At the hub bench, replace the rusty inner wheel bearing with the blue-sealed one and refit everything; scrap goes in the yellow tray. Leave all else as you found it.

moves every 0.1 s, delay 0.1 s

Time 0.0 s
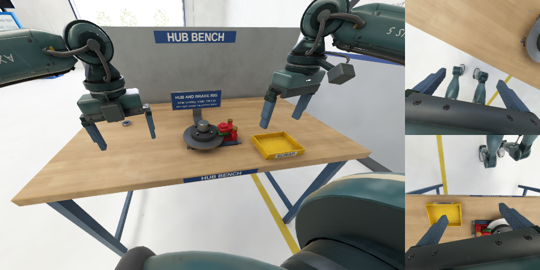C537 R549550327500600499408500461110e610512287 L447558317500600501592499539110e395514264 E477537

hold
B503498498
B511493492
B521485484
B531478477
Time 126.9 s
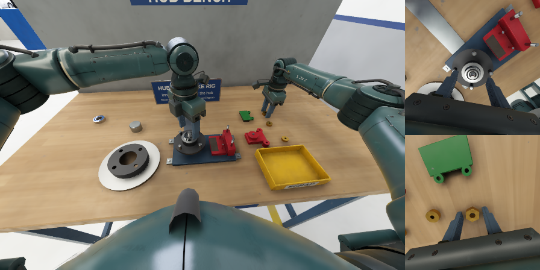C546 R572602381500600500492500600041e586542308 L484577327500600500566500425061e415525300 E495546

L500513499
L500507500
L500502500
hold
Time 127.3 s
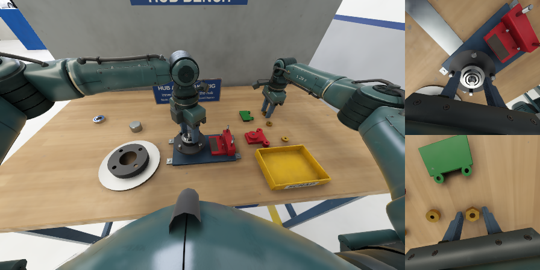C546 R572602381500600500492500600041e586542308 L485583327500600500566500425049e414528301 E495546

L500500500500500500476
hold
hold
hold
hold
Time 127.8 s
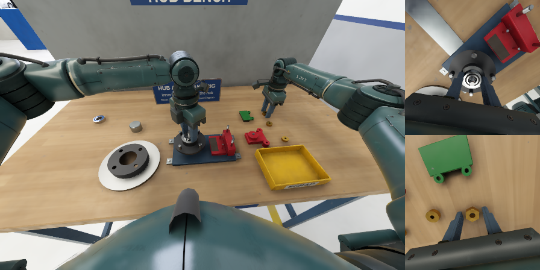C546 R572602381500600500492500600041e586542308 L485583327500600500566500425036e414528301 E495546

hold
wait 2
R500491499 L500495500
R498482498 L500490500e500493499
R489473493 L500481500e500487498
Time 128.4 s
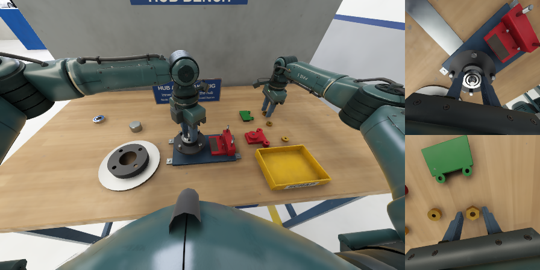C546 R572600381500600500492500600041e586542307 L485582326500600500566500425036e414528300 E495546

R478470486500500500537 L499475500
R467476480 L494472501
R460485475 L486472503
R456488473 L471486506
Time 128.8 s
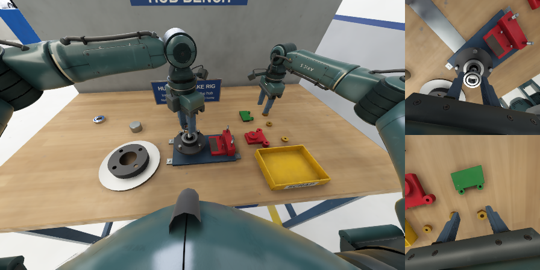C546 R561589374500600500492500600061e590537306 L483572327500600500566500425036e414523300 E495546

R456489473e501491498 L457505508
R456489473e497492501 L450515509e463510484
R457488473500500501500e494494503 L450517509e464508482
R457488473 L451517509
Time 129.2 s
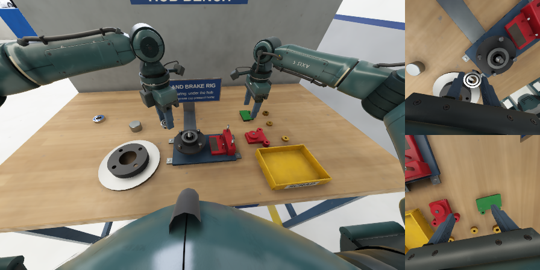C546 R542583362501600500492500600078e591534305 L464573330500600500566500425036e401524294 E495546

R456489473 L450517509
R456489473 L449517509
R457489473 L450516509
R457489473 L451516509e478508480
